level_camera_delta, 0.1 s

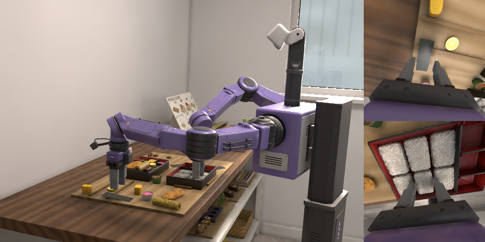R 85 489 1633, 0 100 0, 34 0 94, 48. L -206 475 1430, 0 100 0, 30 0 95, 47. Base. Camera 542, 1 17 99, 100 -4 0

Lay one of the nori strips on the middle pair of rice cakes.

R500487500 L499511500500498500500 B500500500
